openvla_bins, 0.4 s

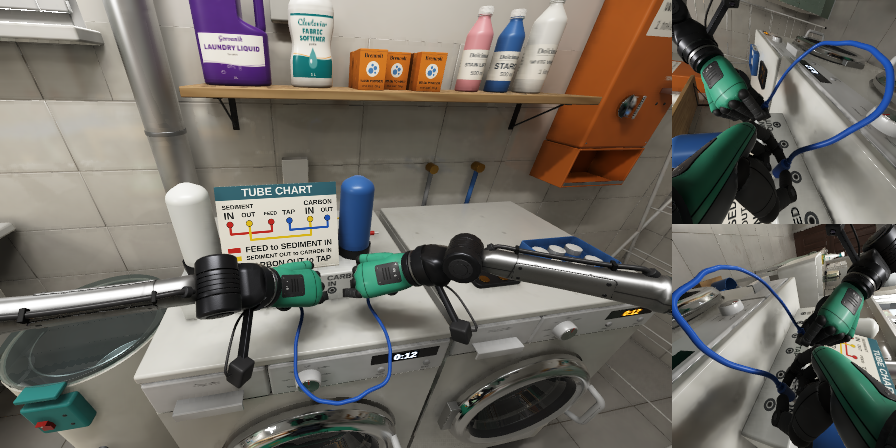R 57 136 531, -15 34 93, -98 8 -19, 3, tips 17 33 106, 19 58 107, 7 45 63, -10 43 56, -22 42 51. L -71 148 508, -16 34 93, -98 8 -20, 3, tips 18 -34 106, 19 -58 107, 6 -45 63, -10 -43 56, -22 -42 51. Base. Camera 452, 3 -86 -50

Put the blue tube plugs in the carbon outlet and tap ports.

127 149 150 110 133 128 0 128 128 128 128 128 128 128 128 128 128 128 128 128 128 128 127 149 148 113 125 123 0 128 128 128 128 128 128 128 128 128 128 128 128 128 128 128 128 128 128
